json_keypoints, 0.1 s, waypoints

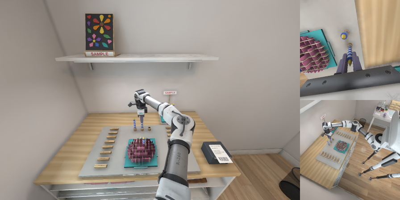R 876 38 128, 0 0 -100, 100 0 0, 15. Base. Camera 261 -3 653, 87 -3 -49, -4 -100 0
{"arm": {"points": [875.5, 38.9, 248.3, 858.5, 38.3, 128.2, 893.5, 38.3, 128.4]}, "base": [0.0, 0.0, 0.000]}

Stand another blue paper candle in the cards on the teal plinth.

{"arm": {"points": [865.2, 39.3, 334.0, 849.4, 38.8, 213.9, 881.9, 38.8, 214.0]}, "base": [0.1, 0.1, 0.000]}
